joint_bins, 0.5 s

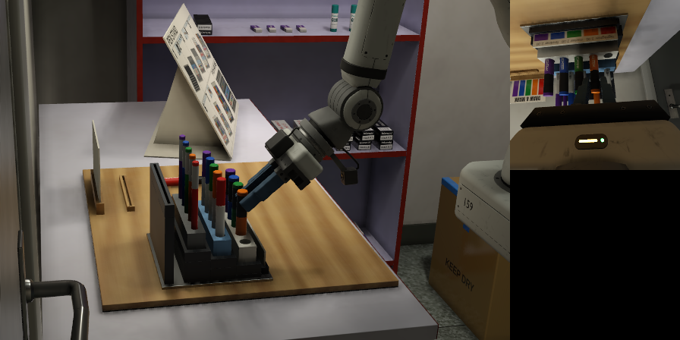R joints 11 30 141 -12 -39 2, 548 -64 125, 74 -1 -67, 2 100 0, 20. Torso joints 554. Base. Camera 865 1089 630, -26 -90 -36, -97 26 4

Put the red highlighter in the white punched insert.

133 114 137 120 132 112 47 128 128 128 128
